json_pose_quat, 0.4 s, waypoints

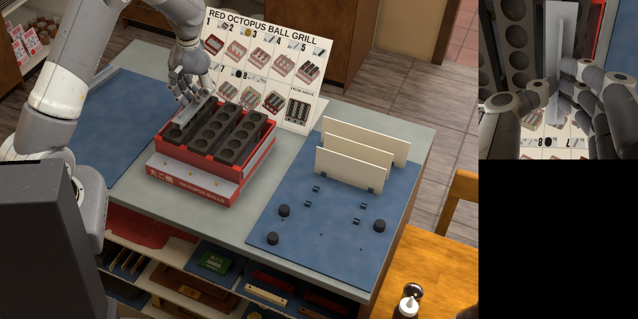R 537 -299 1031, -1 -2 -100, 52 86 -2, 0, tips 0 -12 175, 30 10 177, 0 9 178, -30 9 178. Base. Camera -800 -364 2146, 70 -3 -72, -5 -100 -1
{"arm": {"position": [0.537, -0.299, 1.031], "rotation": [0.001, -0.268, -0.963, 0.008], "gripper": 0.000, "thumb": [0.000, -0.012, 0.175], "index": [0.030, 0.010, 0.177], "middle": [0.000, 0.009, 0.178], "ring": [-0.030, 0.009, 0.178]}, "base": [0.000, 0.000, 0.000]}

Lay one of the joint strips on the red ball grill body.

{"arm": {"position": [0.515, -0.322, 1.011], "rotation": [0.005, -0.272, -0.962, 0.011], "thumb": [0.000, 0.015, 0.160], "index": [0.030, -0.005, 0.171], "middle": [0.000, -0.006, 0.171], "ring": [-0.030, -0.005, 0.171]}}
